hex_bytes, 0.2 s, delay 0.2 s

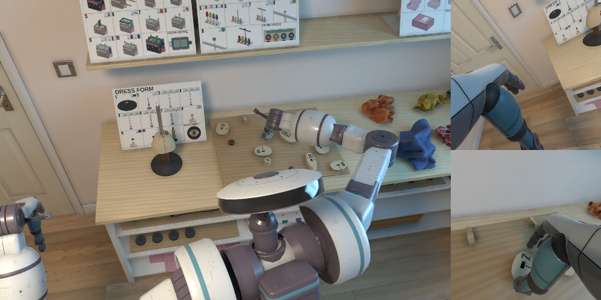R 233 1292 1353, -24 95 19, 59 -2 81, 46, tips 21 14 153, 21 106 154, 9 55 79. L -582 1044 634, 0 100 0, 38 0 -92, 119, tips 22 14 152, 30 -130 154, 6 -130 154. Base. Camera 2150, 1 73 68, 100 -1 0

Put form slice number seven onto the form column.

7FC8017E78008008008468008008008067F18018007FA83B800800800800800800000800800800800800800800800800800800800
